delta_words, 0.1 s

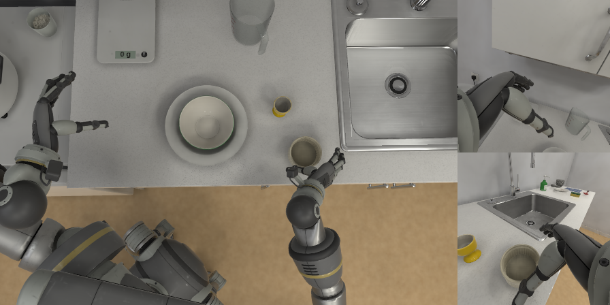R 230 955 129, -18 82 55, 95 -1 33, 81, tips 10 -31 90, 17 109 92, 3 110 91, -10 110 89, -25 102 74. L -242 616 183, 63 54 56, 56 18 -81, 81, tips 13 10 103, 18 -89 104, 3 -89 105, -11 -90 102, -24 -88 86. Camera 1946, 1 99 15, 100 -1 0

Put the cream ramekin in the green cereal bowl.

R down 1 away 1 close 1t502501501i500492505m500498502r500497502l501498502 L right 0
